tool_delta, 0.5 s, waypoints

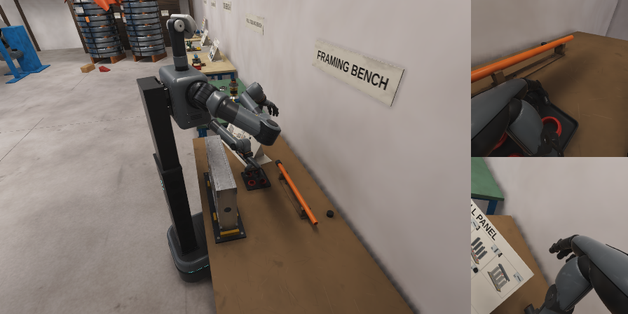R 155 627 1298, 2 100 0, 73 -1 68, 96, tips 16 -18 119, 30 111 121, 6 112 122, -18 111 118. L 70 941 1105, -26 81 -52, -94 -9 33, 29, tips 17 -15 108, 27 -78 109, 6 -44 75, -13 -40 66. Base. Camera 984, -2 57 82, 100 3 0

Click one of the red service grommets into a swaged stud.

R500500500t500500500i500500500m500501500r500500500 L480498525501500500501t500500500i500500500m500500499r500500500 B500500500
